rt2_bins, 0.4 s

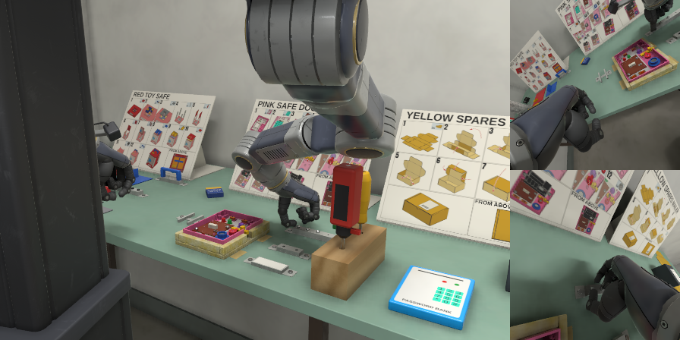R 604 -126 16, 4 -5 -100, 62 -79 7, 6, tips 18 32 106, 18 62 108, 7 43 74, -10 40 66, -21 39 60. L 422 239 115, 0 0 -100, -98 18 0, 3, tips 18 -33 106, 18 -60 107, 7 -43 74, -10 -40 66, -22 -39 60. Base. Camera -378 -277 428, 93 25 -27, 25 -97 -1

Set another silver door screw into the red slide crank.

0 128 129 123 128 128 128 240 128 128 128 128 128 128 128 128 128 128 128 128 128 128 128 128 128 128 128 128 128 245 128 128 128 128 128 128 128 128 128 128 128 128 128 128 128 128 128 128
